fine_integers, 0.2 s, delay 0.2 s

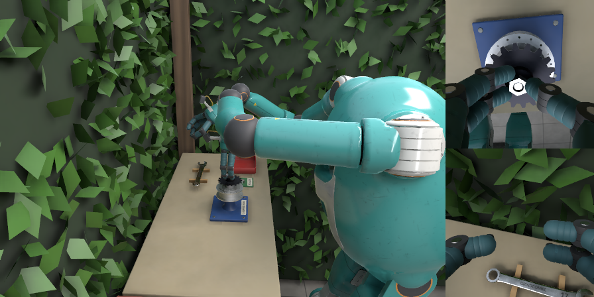R 553 -336 192, 77 21 -60, 26 -96 0, 40, tips 0 -29 130, 12 28 130, -12 28 130. L 400 -141 134, 1 2 -100, -15 -99 -2, 10, tips 0 14 145, 12 -13 147, -12 -15 147. Base. Camera 355 895 652, 6 -92 -39, -100 -6 -1
55326,-33551,19170,-26808,-3566,-13414,3994,0,-2919,12954,1152,2785,13026,-1151,2785,13026,40001,-14118,13418,-31158,2378,-155,1039,0,1366,14479,1152,-1268,14717,-1151,-1499,14698,0,0,0

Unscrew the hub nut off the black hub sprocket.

55291,-33531,19199,-26804,-3566,-13421,4015,0,-2975,12949,1152,2809,13036,-1151,2809,13036,39924,-14178,13407,-29188,-11399,-100,0,0,326,14045,1152,-223,14297,-1152,-498,14310,-2,9,2
